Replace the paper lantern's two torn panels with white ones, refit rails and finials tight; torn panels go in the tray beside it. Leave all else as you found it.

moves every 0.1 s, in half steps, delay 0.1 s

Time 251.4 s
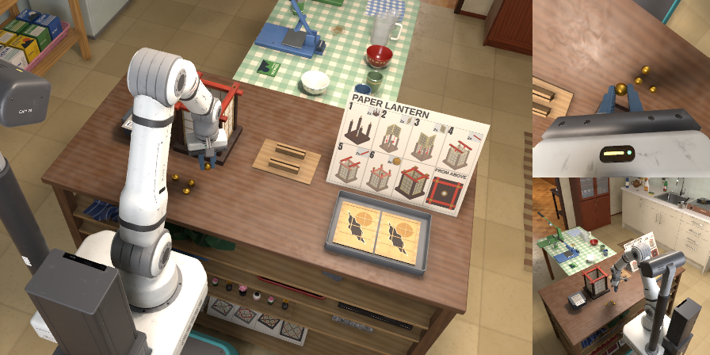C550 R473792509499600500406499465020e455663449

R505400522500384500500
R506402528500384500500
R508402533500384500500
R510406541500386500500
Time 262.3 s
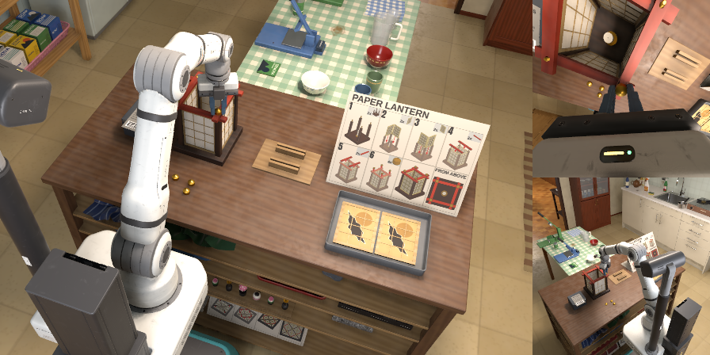C550 R480768539500600499600500507020e456668458

R500500500500518500500
hold
hold
R500500500500472500511
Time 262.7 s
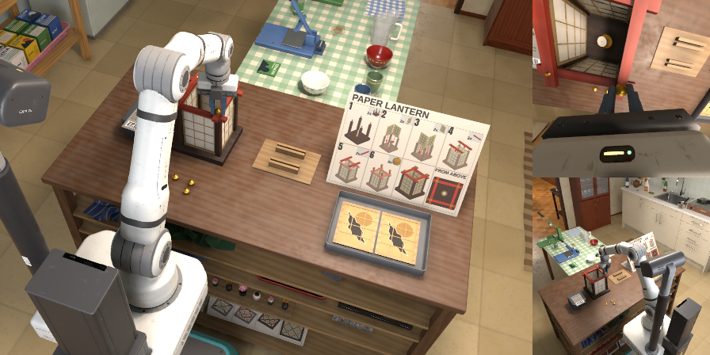C550 R480768539500600499600500493020e456668458

R500500500500440500500
R500500500500408500500
R500500500502388501500
R500500500502376501500
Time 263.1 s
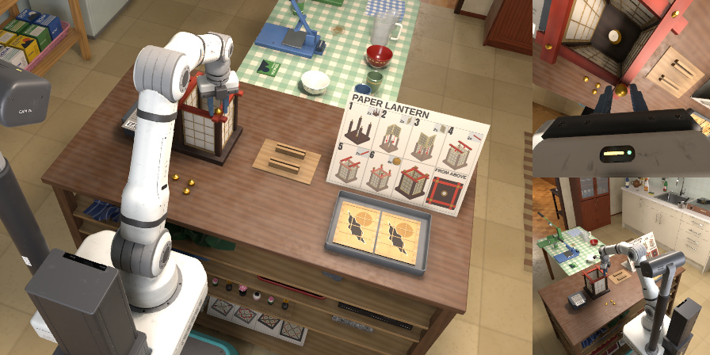C550 R480768539500600499592500539031e456668458

R500500500500374500500
R500500500500374500500
R500500500500374500500
R500498500500374500500
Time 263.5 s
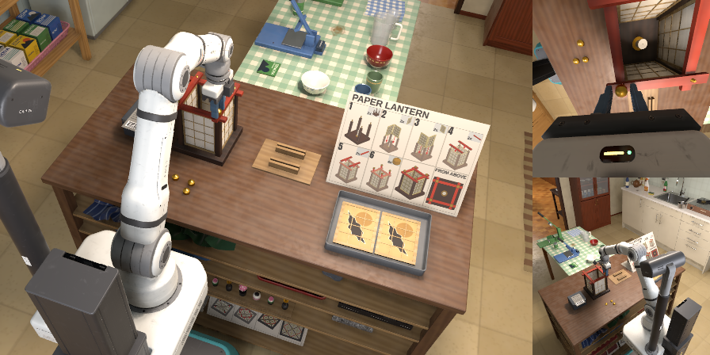C550 R480768539500600500529500596031e456668458

R498498499500372500500
R498500499500372500500
R501500498500374500500
R500500500500374500500
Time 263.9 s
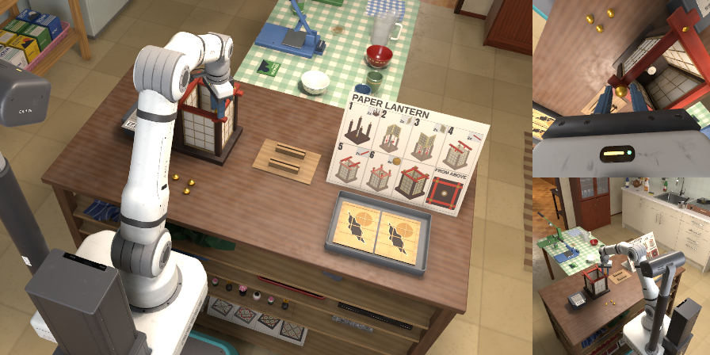C550 R479768539500600500444500583031e456668458

R500498500500374500500
R500500500500374500500
R500500500500374500500
R500500500500372500500
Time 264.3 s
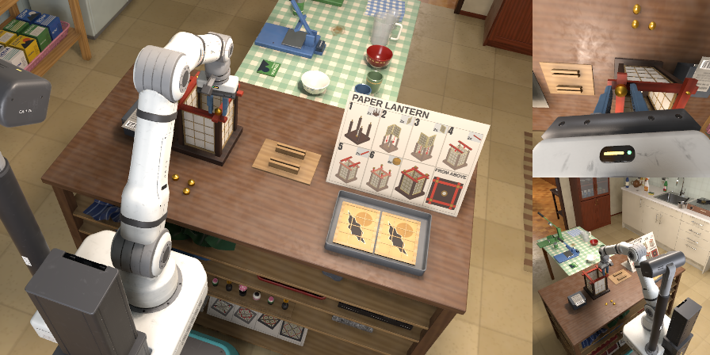C550 R480768539500600500400500510031e456668458

R500500500500372500500
R500498500500374500500
R500500500500374500500
R500500500500374500500
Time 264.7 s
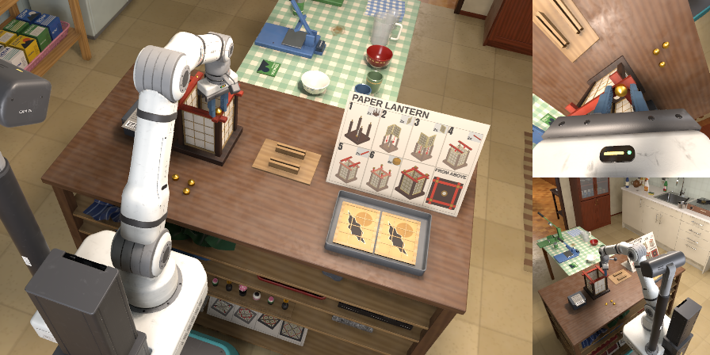C550 R480768539500600499430499429031e456668458

R501500498500376500500
R501498498500396500500
R500500500502424501469
R500500500502482501500
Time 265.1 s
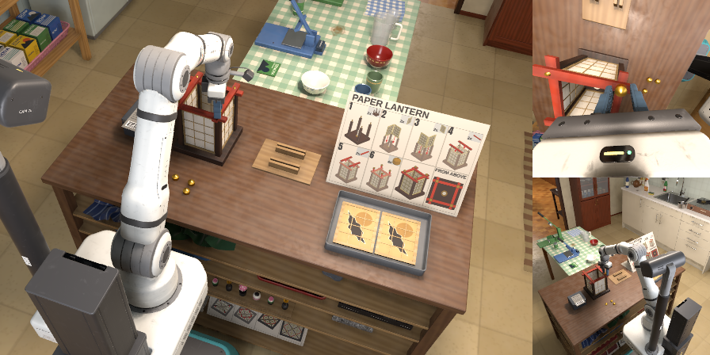C550 R480768539500600499501499400031e456668458

R500500500500538500500
R500498500500586500500
R500500500500612500500
R500500500500624500500
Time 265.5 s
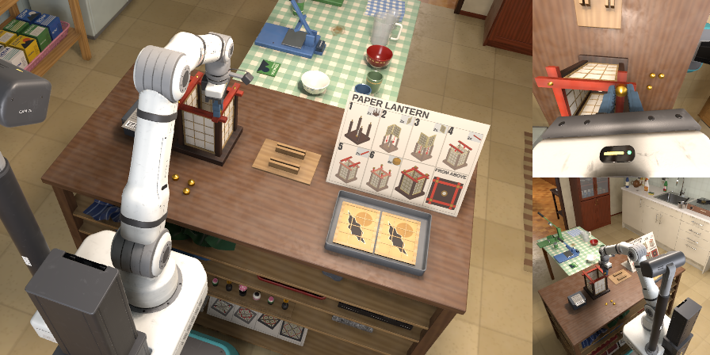C550 R480768539499600500470500405020e456668458

R500500500500626500500
R500500500500628500500
R500500500500628500500
R500500500500626500500
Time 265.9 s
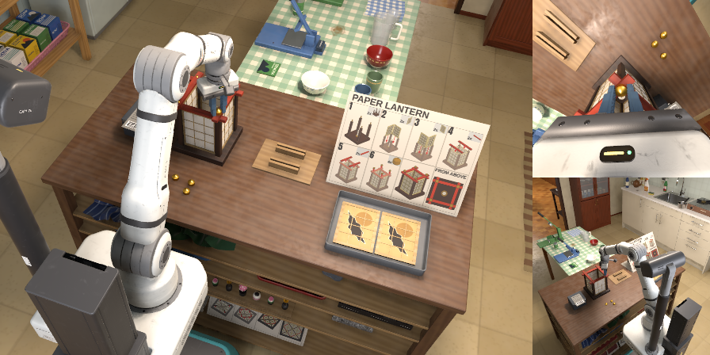C550 R480768539500600500407500463020e456668458

R500500500499626502500
R500500500499626502500
R500500500500628500500
R500500500500628500500
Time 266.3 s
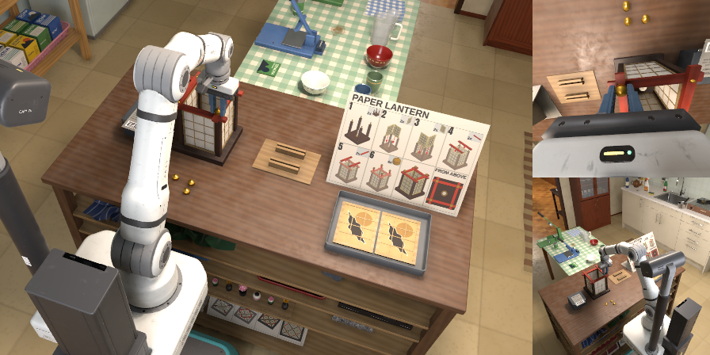C550 R480768539500600500412500548020e456668458

R500500500500626500500
R500500500500626500500
R500500500500626500500
R500500500500628500500
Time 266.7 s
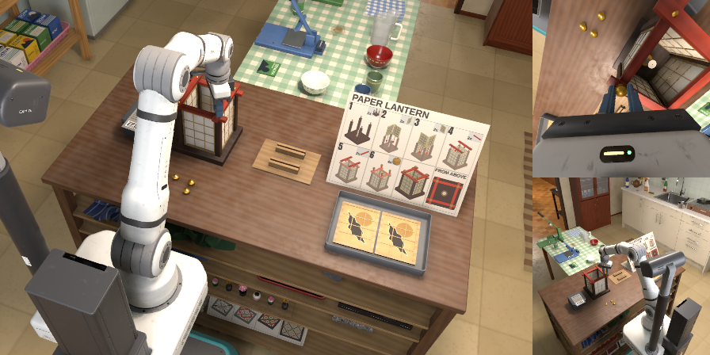C550 R480768539500600500482500598020e456668458

R500500500500628500500
R500500500500626500500
R500500500500626500500
R500500500500626500500
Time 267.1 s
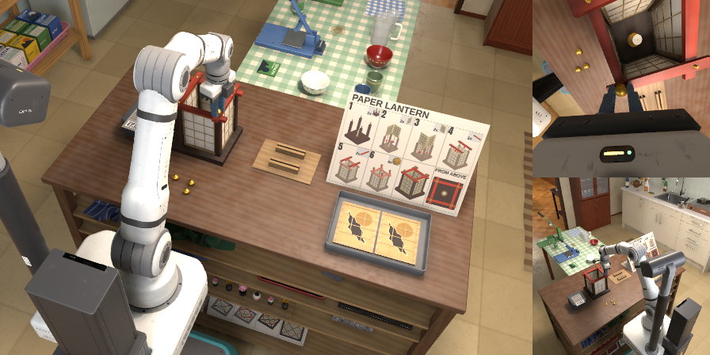C550 R480768539500600500565500576020e456668458

R500500500500624500500
R500500500500606500500
R500500500500580500500
R500500500500544500500
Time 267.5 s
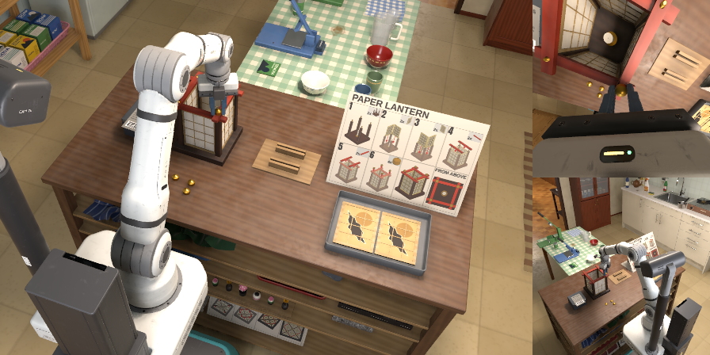C550 R480768539500600500600500507020e456668458

R500500500500518500500
hold
hold
R500500500500472500511
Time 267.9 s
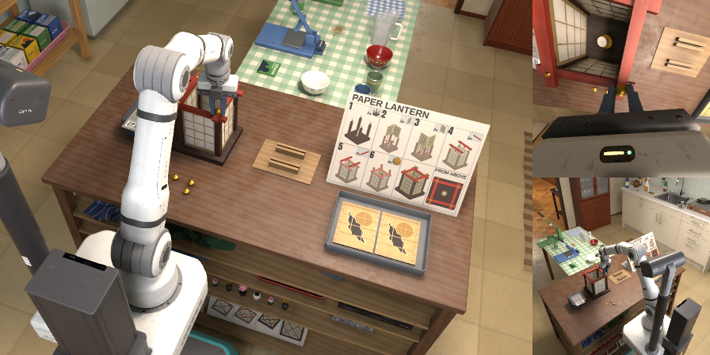C550 R480768539500600500600500493020e456668458

R500500500500442500500
R500500500500408500500
R498500499500388500500
R498500499500376500500
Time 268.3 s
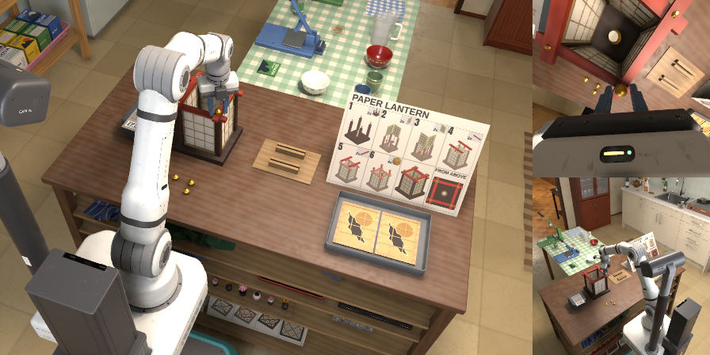C550 R480769539500600500592500539031e456668458

R500498500500374500500
R500498500500372500500
R500500500500374500500
R500500500500374500500
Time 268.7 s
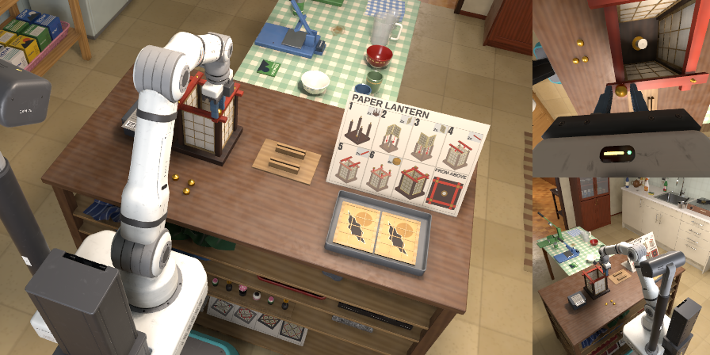C550 R480768539500600500529500596031e456668458

R500500500499374502500
R501500498499372502500
R501500498500372500500
R500498500500374500500
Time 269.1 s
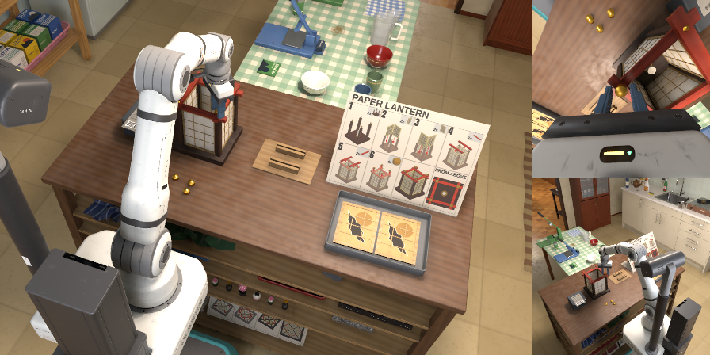C550 R480769539499600500444500583031e456668458

R500498500500374500500
R500500500500374500500
R500500500500374500500
R500500500500374500500
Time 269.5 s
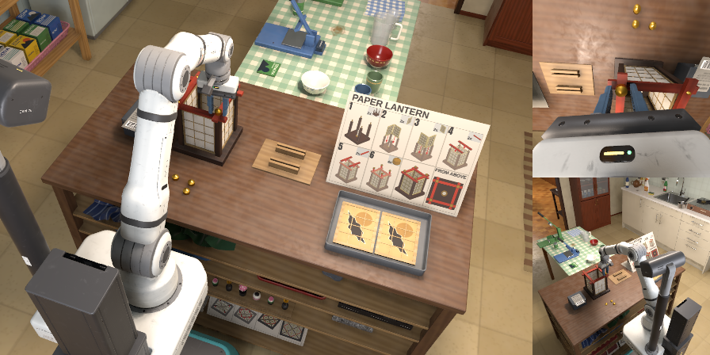C550 R480768539500600500400500509031e456668458

R500500500500372500500
R500500500500372500500
R500500500500374500500
R500500500500374500500
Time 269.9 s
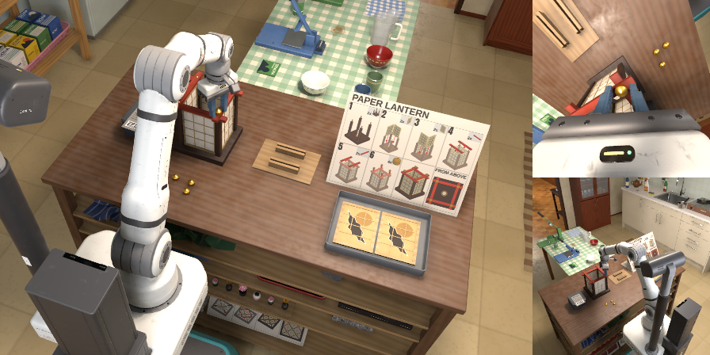C550 R480768539500600499430499428031e456668458

R500500500502378501500
R498498499502396501500
R499498497500424500469
R500500500500480500500
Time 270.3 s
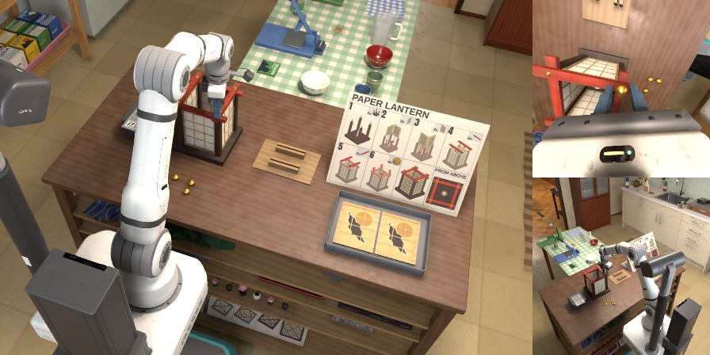C550 R480768539499600500501500400031e456668458

R500500500500538500500
R500500500500586500500
R500500500500614500500
R501500498500626500500
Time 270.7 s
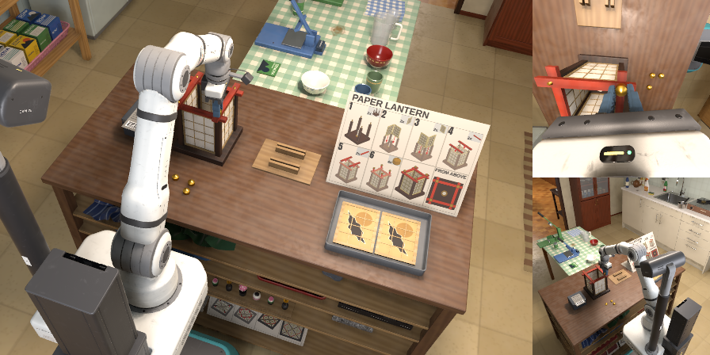C550 R480768539499600500470500405020e456668458

R501500498500626500500
R501500498500626500500
R501500498498626499500
R501500498498628499500
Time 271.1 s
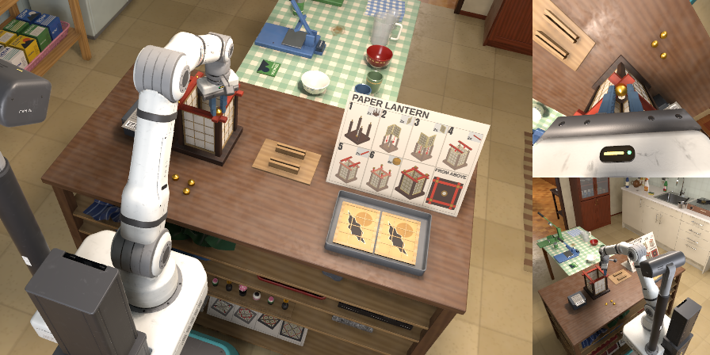C550 R480768539500600500407500463020e456668458

R499500497500628500500
R499500497500626500500
R499500497500626500500
R498500499499626502500
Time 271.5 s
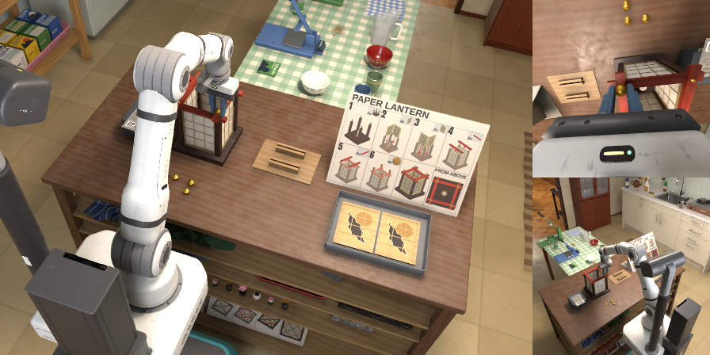C550 R480768539500600500412500548020e456668458

R498500499499628502500
R498500499500628500500
R498500499500626500500
R498500499500626500500
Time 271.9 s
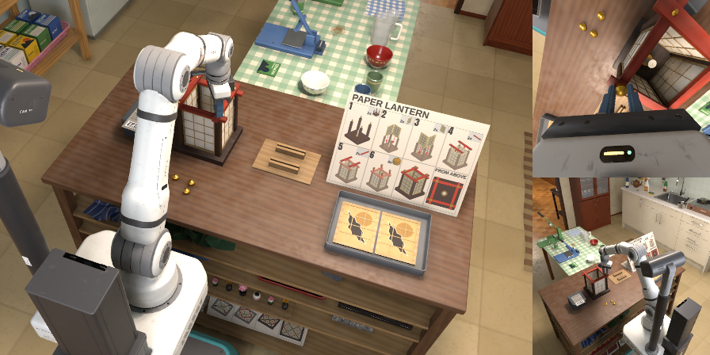C550 R480769539500600500483500598020e456668458

R497500501500626500500
R497500501500626500500
R497500501500626500500
R497500501500628500500
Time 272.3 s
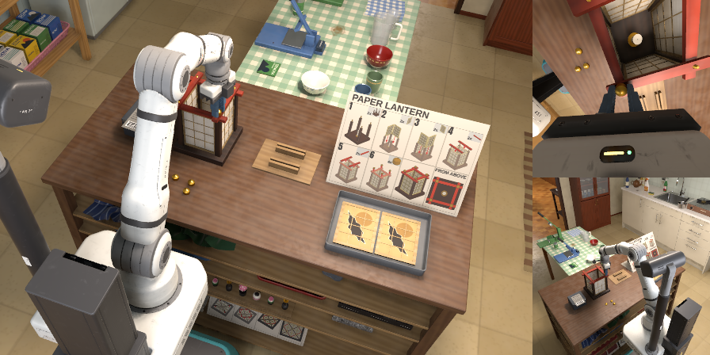C550 R480769539500600500565500576020e456668458

R499500502500624500500
R500500500502606501500
R500500500500582500500
R500500500500548500500
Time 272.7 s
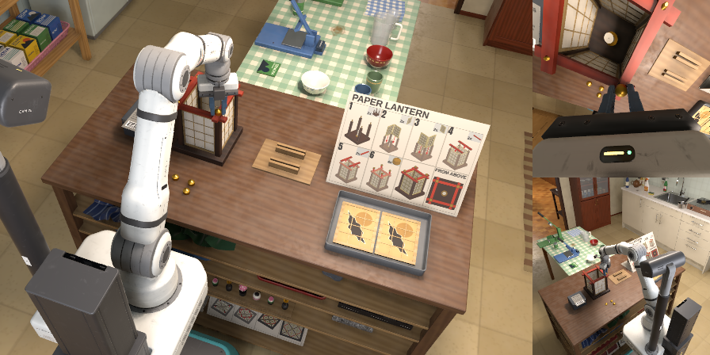C550 R480769539500600500600500508021e456668458

R500500500500520500500
hold
hold
R500500500500500500520
hold
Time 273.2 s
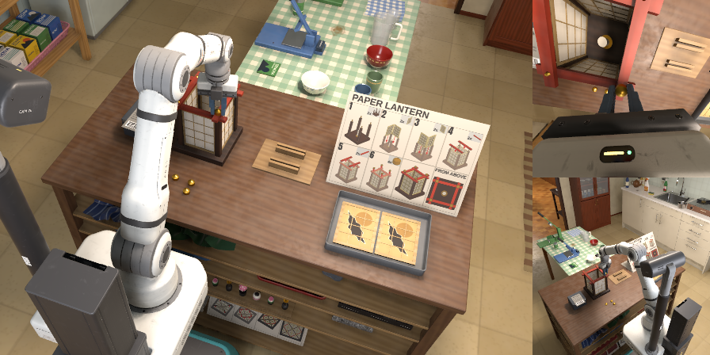C550 R480769539500600500600500494020e456668458

hold
hold
hold
hold
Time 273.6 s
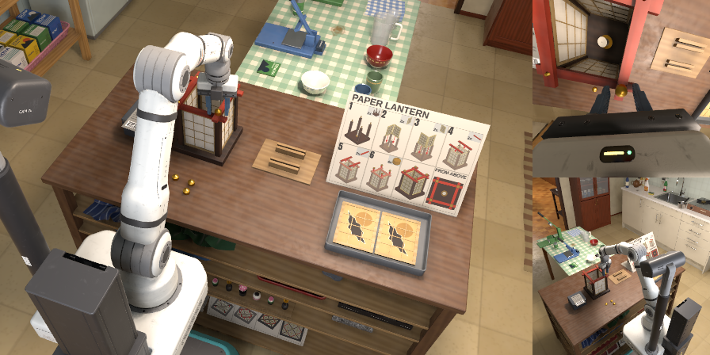C550 R480769539500600500600500494040e456668458

R500496500
R500480500
R499462497500498500500
R494440491500480500500
R486432482500456500500
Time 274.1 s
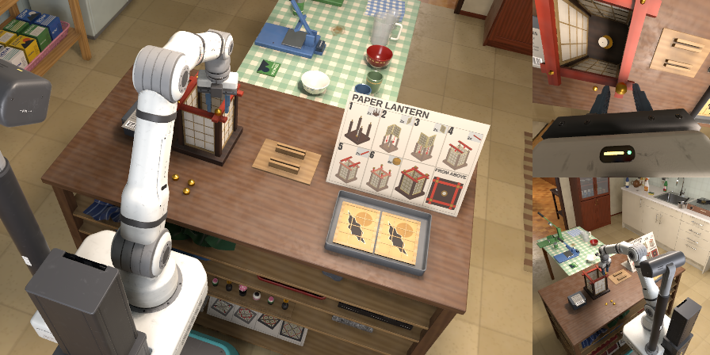C550 R480765539500600500600500495040e456667457

R475452465500428500500
R465486450500408500500
R459520444500394500500
R459542444500386500500
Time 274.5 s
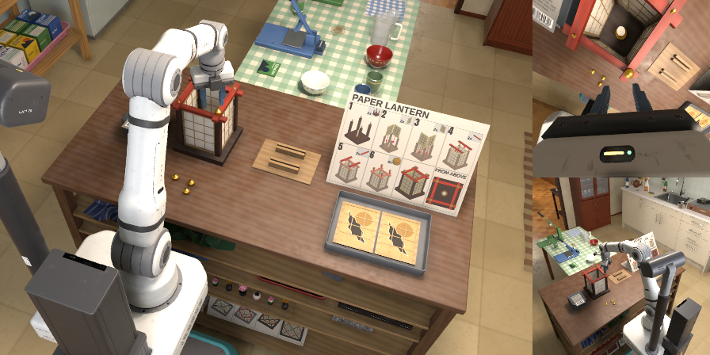C550 R475756533500600500592500539040e452663448

R463556449500384500500
R466564453497384501500
R469568459498382499500
R473572464500382500500
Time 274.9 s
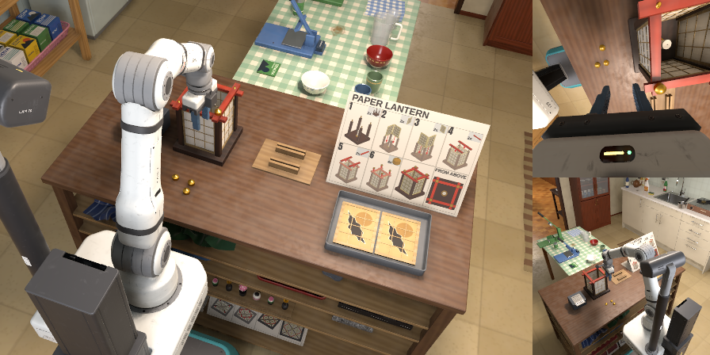C550 R467766522500600500536500593040e450660443

R475574468500382500500
R480576471499384502500
R483578475499382502500
R487582480500386500500
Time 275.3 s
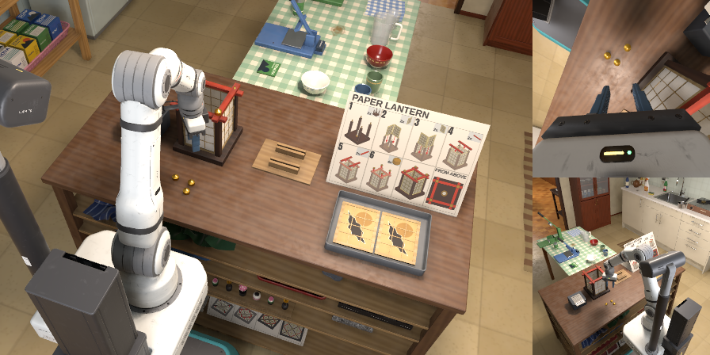C550 R462781515500600500456500590040e449661445

R488588485500402500500
R490592489500424500500
R494582494500456500500
R499566497
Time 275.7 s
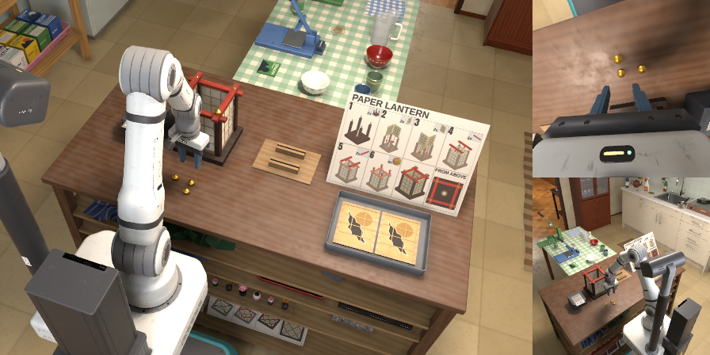C550 R460799512500600499409500542040e450666456

R500542500
R500524500
R500508500
R500502500
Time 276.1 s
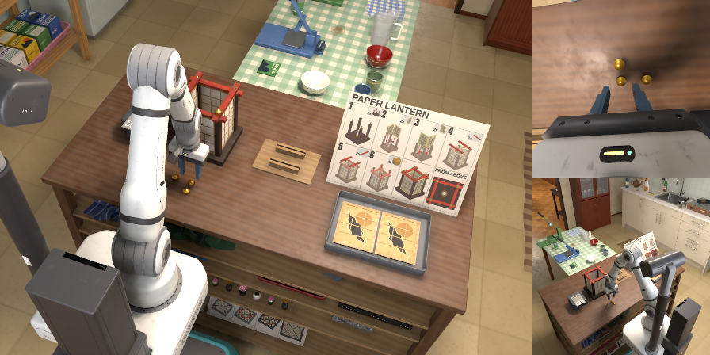C550 R460809512500600499406500535040e451671464

hold
hold
R500514500
R500530500
R502542501
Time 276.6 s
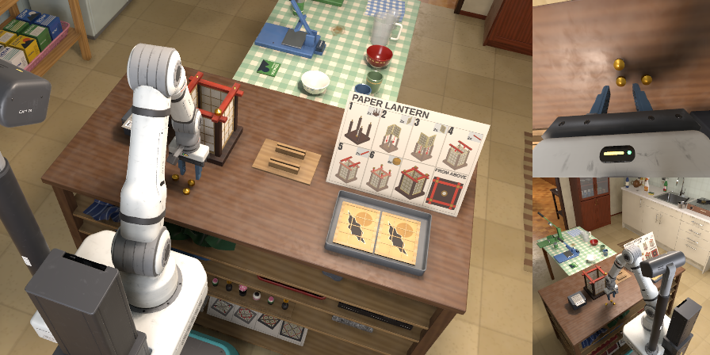C550 R460811512500600500406500535040e451671464

R502542501
R501532498
R500520500
hold
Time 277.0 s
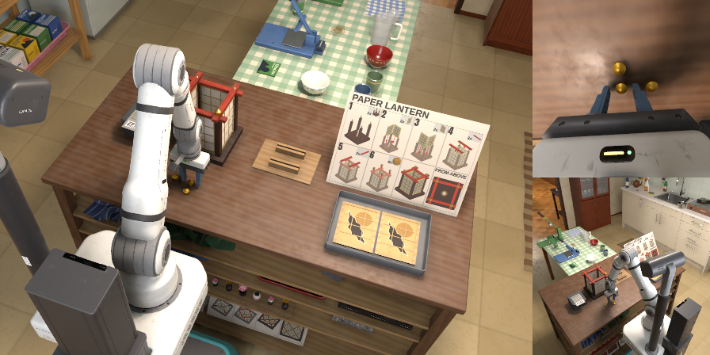C550 R460819512500600499406500535040e453676471

hold
hold
R500500500500498500460
hold
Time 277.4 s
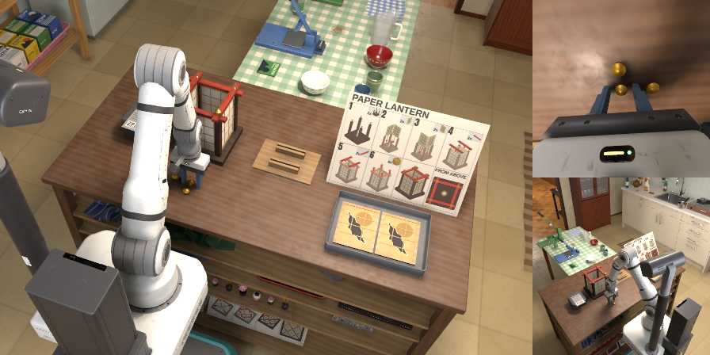C550 R460820512500600500406500535040e453676472

hold
hold
hold
hold
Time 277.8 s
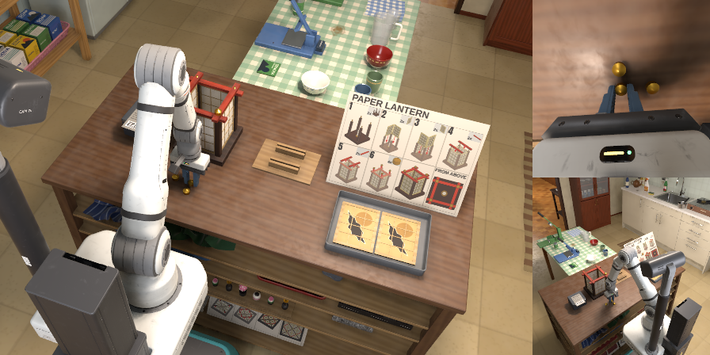C550 R460820512500600500406500534020e453677472

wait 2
R498482499
R498460499
R500430500502490501500
R502410501500474500500
R504388505500444500500
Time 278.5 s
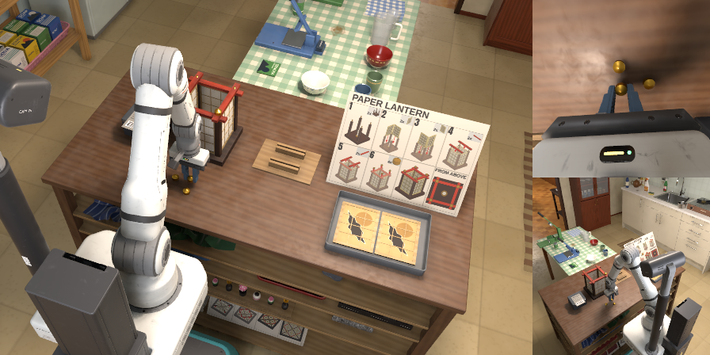C550 R460813512500600500405500532020e452672466

R505376510500418500500
R511370516500402500500
R514370523498398499500
R518372532498396499500
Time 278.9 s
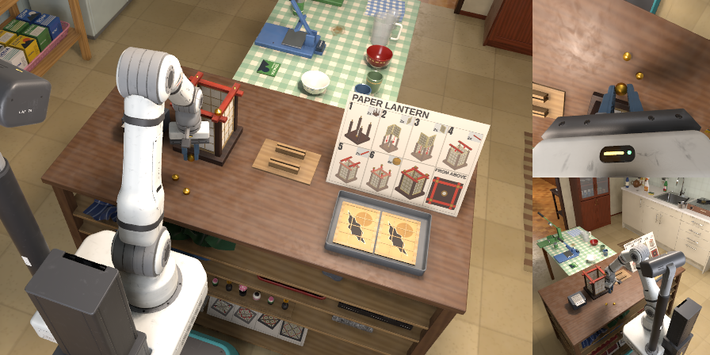C550 R461788514500600501402500482020e449663449

R521376539500396500500
R526380549500396500500
R532384558500398500500
R537392570500396500500
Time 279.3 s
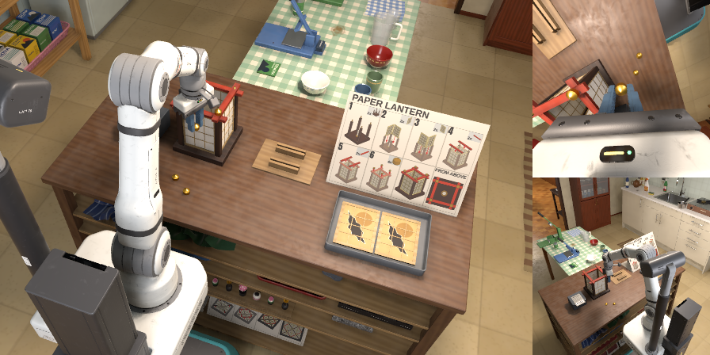C550 R465763521499600500438500421020e449660440

R542404580500396500500
R551420593501396498500
R556436603501396498500
R560464612500396500500
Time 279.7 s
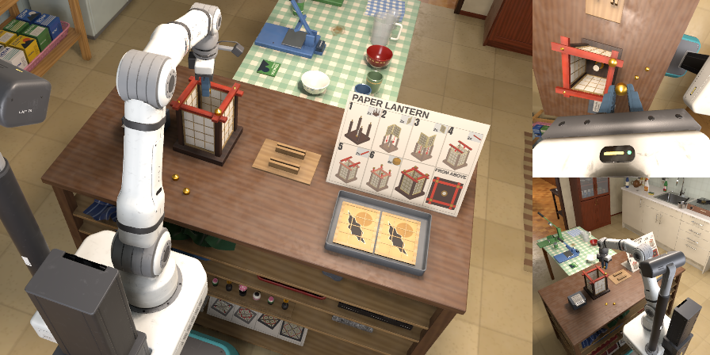C550 R473742537499600500506500400020e452663448

R562492616500398500500
R559532610500404500500
R553562597503414499500
R538590571503442499500
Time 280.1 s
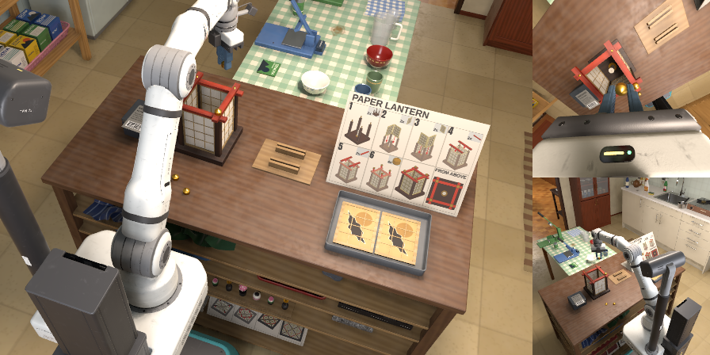C550 R485739559499600499570500428020e459676469

R525600546503470499500
R511590524
R504570509
R500546500500500500500
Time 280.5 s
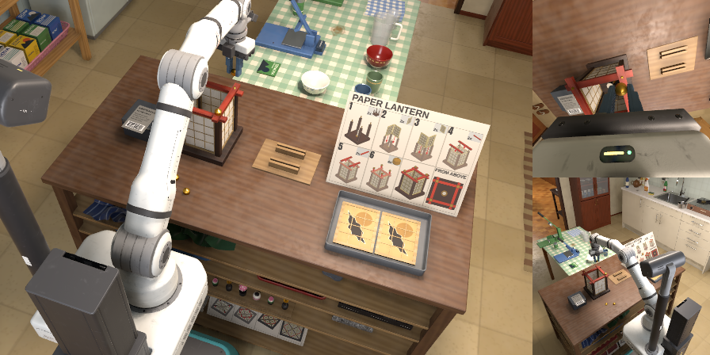C550 R491757569500600500587500450020e463686480

R500526500
hold
R500504500
hold
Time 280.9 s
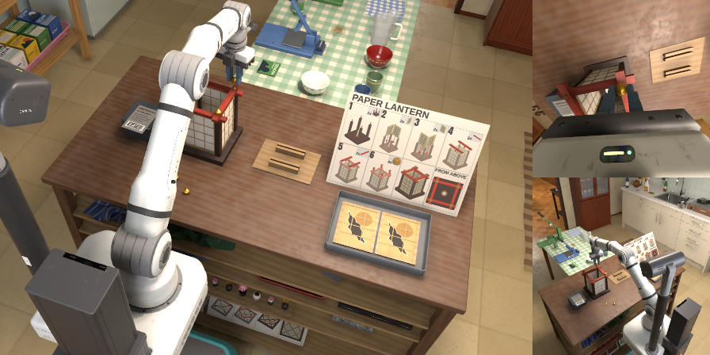C550 R491764569500600500587500451020e464688481

hold
hold
R500508496
R503518492
R501522494
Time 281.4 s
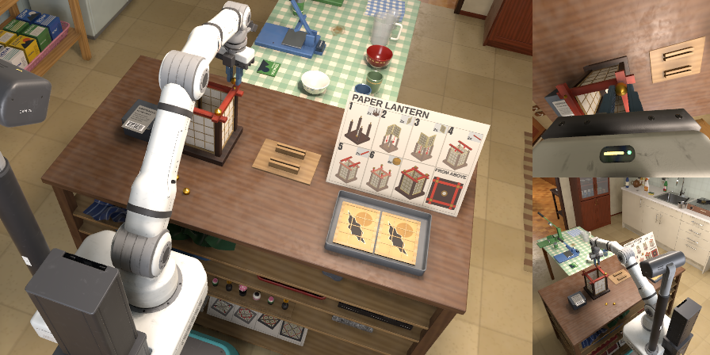C550 R491764569500600500587500450020e464687481

R501518498
R500510500
hold
hold
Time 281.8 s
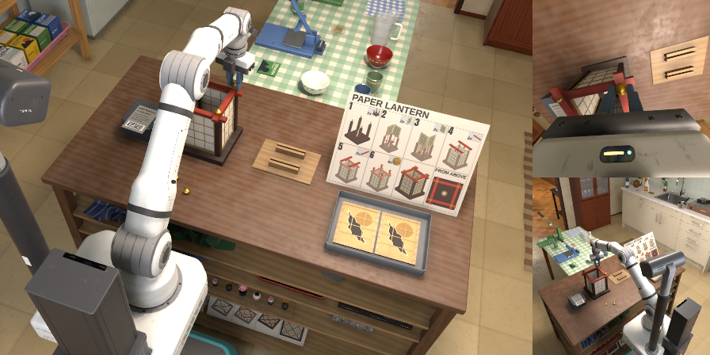C550 R491768569500600500587500450020e464688481

R498502499500530500500
R498502499500562500500
R497502501500594500500
R499502502500614500500
